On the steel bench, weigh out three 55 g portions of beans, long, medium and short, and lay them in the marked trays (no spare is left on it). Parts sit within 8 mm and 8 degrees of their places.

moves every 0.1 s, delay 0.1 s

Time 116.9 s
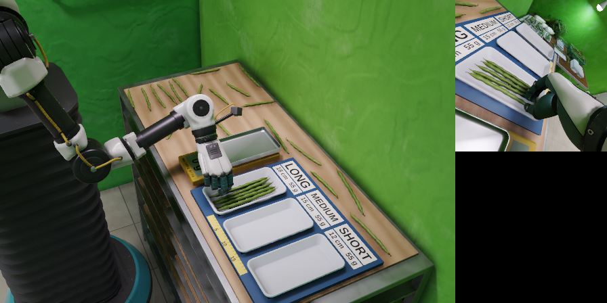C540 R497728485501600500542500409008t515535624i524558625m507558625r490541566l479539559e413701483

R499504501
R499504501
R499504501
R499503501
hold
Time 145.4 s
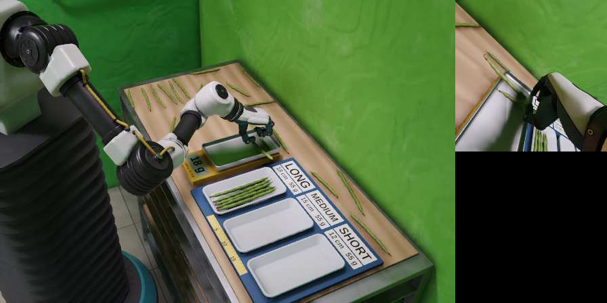C540 R525719525523597492590483541010t517530607i518564608m507544573r490541564l478541558e455675447

R499493501r500499501
Rr500499501
Rl500499501
hold
Rt501497505i499505507
Rt500485514i497518515
Rt500472517i497532515l501500500
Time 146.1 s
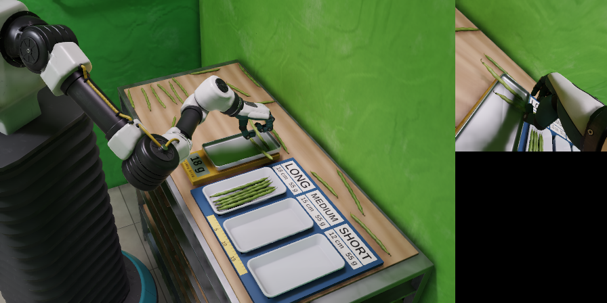C540 R525716525522597492590483541013t518528610i517568613m506544574r490540566l478539559e459669445

Rt499465511i499531508
Rt499475503i501518501
Rt498487499i501509499
Rt498494499
hold
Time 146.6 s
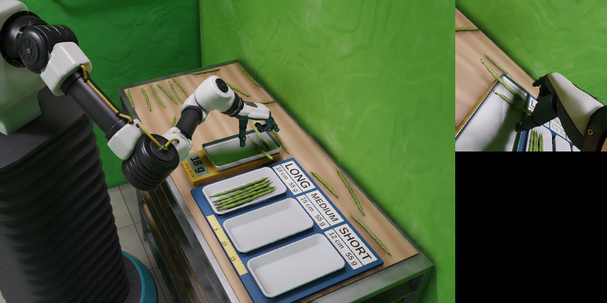C540 R525716525522597492590483541070t516490624i515605624m506544574r490540566l479539559e459669445

B500501500
B497506500
B493515500
B489526501
B486535501
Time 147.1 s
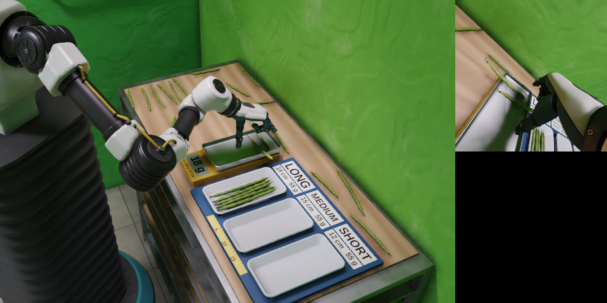C540 R521717526522597492590483541071t515488623i515604624m506544574r490540566l479539559e456669445

B482542500
B480546500
B479549501
B479550501
B480548501
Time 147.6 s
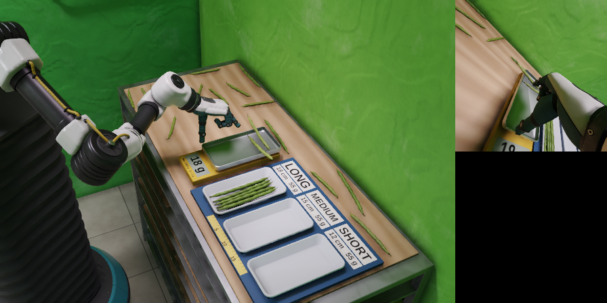C540 R493716530522597492590483541071t515488623i515604624m506544574r490540566l479539559e431669449

B482543500
B484538500
B487530500
B491521501
B496510501
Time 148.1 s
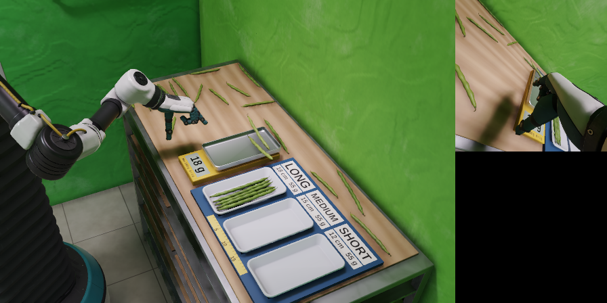C540 R470716533523597492589483541071t515488623i515604624m506544574r490540566l479539559e407669452

hold
hold
hold
hold
hold
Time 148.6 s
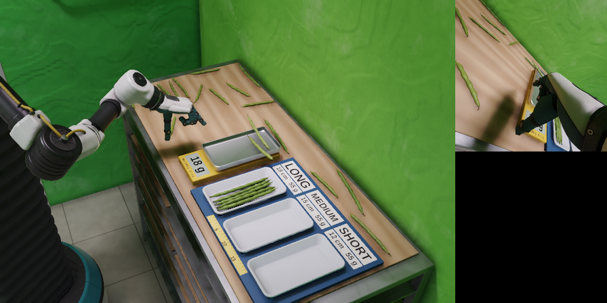C540 R471716534522597492590483541071t515488623i515604624m506544574r490540566l479539559e405669453

hold
hold
hold
hold
hold
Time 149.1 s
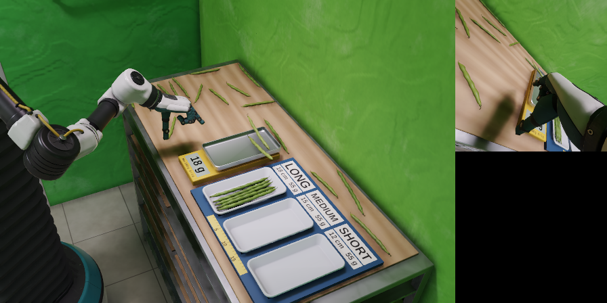C540 R470716534522597492589483541071t515488623i515604624m506544574r490540566l479539559e405669453

R494500514500500501500t500511501i500493501
R488501527501500502500t500516501i500488501
R485502534501499503500t500515501i500489501
R486502534501499503500t500512500i500493499
R487503533t500514500i500492499
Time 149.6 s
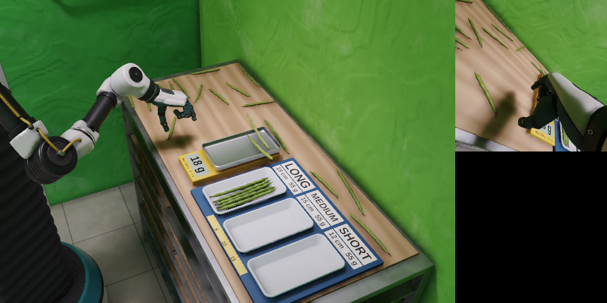C540 R464717546518598494590486542047t515505624i515590626m506544574r490540566l479539559e394690471

R487503532501499502500t500513500i500491499
R487503532501499503500t500511500i500489500
R487503532501500503500t500509500i500488500
R486502533501500503500t500508500i500488500
R486502533501499503500t500508500i500488500
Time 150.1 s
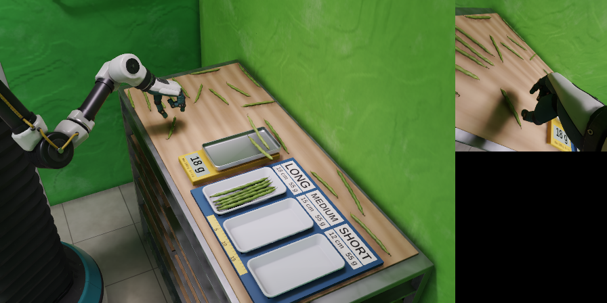C540 R457720564513599495590490542021t515522625i515573625m506544574r490540566l479539559e383701495

R486502532501499503500t500503500i500494500
R487503531501500503500t500504499i500495499m500500499r500500499l500500499
R487502531501500502500t500503500i500495500m501500500r500500501l500500501
R487502531501500502500t500504500l500500501
R486502532502500503500t500501500i500499500m500500501
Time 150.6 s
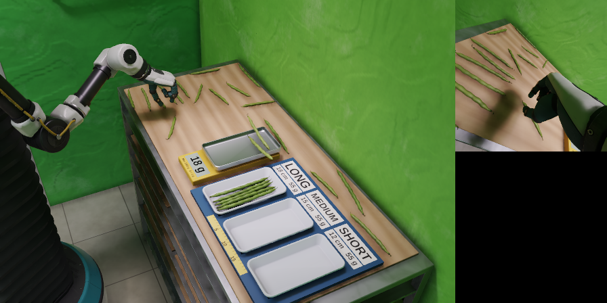C540 R451722579509600497590494543011t515528624i516564625m506544574r490540566l479539560e377702511

R486502532502499503500t500505499i500495499m500500499r500500499l500500499
R486503531501499503500t500501500i499500500m499500500r500500499
R486503531501500503500
R486504531501500503500i500502500m500500501l501500500
R487505530501500502500
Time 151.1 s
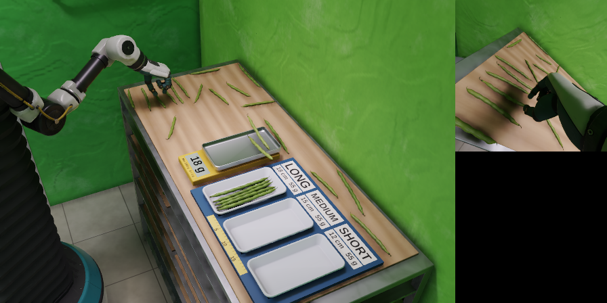C540 R443724599502600499590499543008t515531624i515563625m506544574r490540566l479539559e370698530

R490508523501500502500
R493511515
R496507506
R498501502
hold
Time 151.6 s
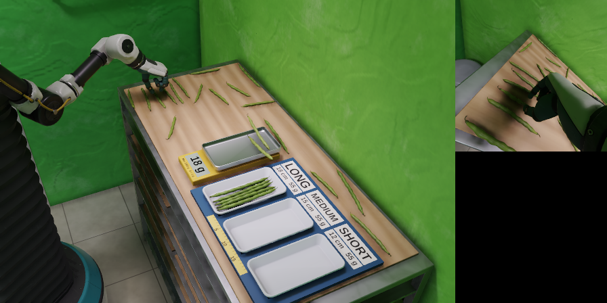C540 R440729606500600499590500543008t515531624i516563625m506544575r490540566l479539559e368696535

hold
hold
hold
R498498499
R498498498
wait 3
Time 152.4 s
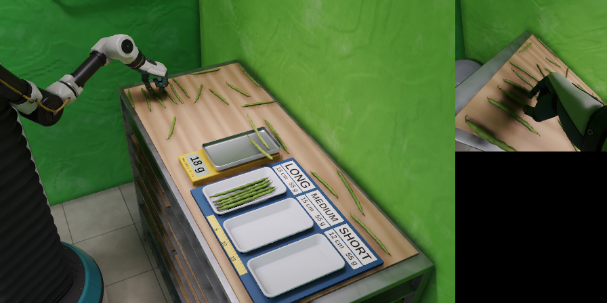C540 R440729606500600500590500543008t515531624i516563625m506544575r490540566l479539559e368696534

R499505499
R500511498
R499512498
R499510499
hold
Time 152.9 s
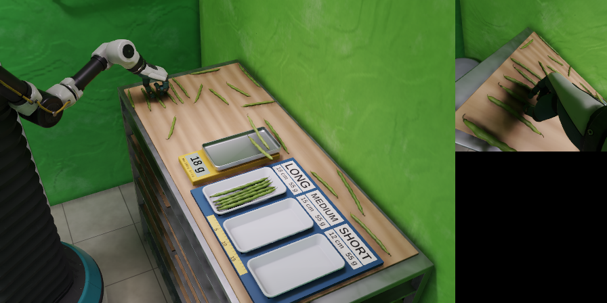C540 R440733605500600500590500543008t515531624i516563625m506544575r490540566l479539559e368697533

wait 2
R498500499
R498503499
R499498500
Rt499500500
hold
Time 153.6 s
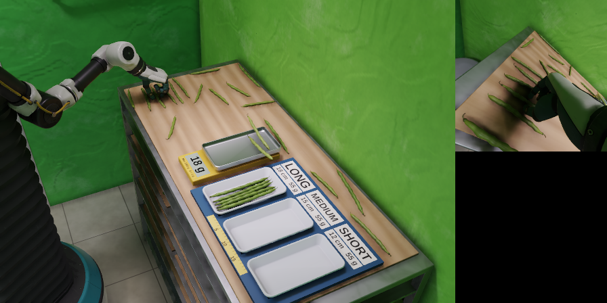C540 R440734605500600500590500543008t515531624i516563625m506544575r490540566l479539559e368697533

hold
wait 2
Rt501503500i500498500
Rt500505500i500497500
Ri500497500
Rt500504500i500496500
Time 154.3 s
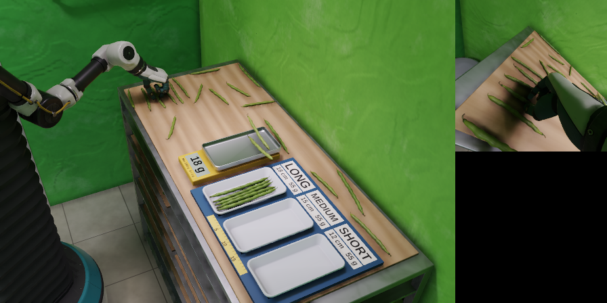C540 R440734605500600500590500543003t515534624i516560625m506544575r490540566l479539559e368697533

Rt500504500i500496500
Rt500504500i500496500
Ri500495500
Rt501503499i501497499m500500499
Rm500500497r500501498l500500499
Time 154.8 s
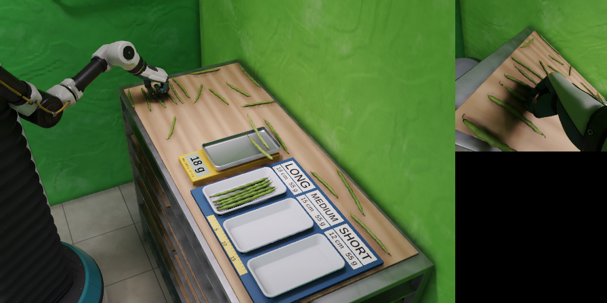C540 R440734605500600500590500543000t515537625i516557626m506544575r490540566l479539559e368697533

Rl500500498
Rt500503499i500498499m500500497r500500497
R498493499
R498486499
R499480500
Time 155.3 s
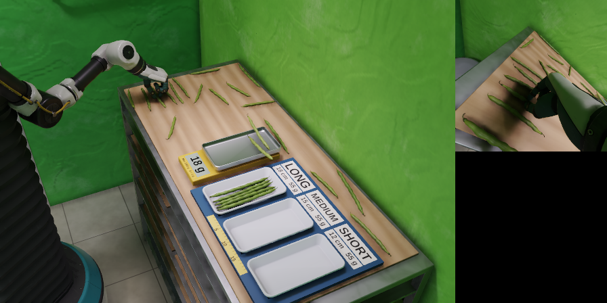C540 R440733605500600500590500543000t515537624i516558625m506544571r490540563l479539557e368697533

R499479500
R499484500t500502499m500500499r500501499l500501499
hold
hold
hold
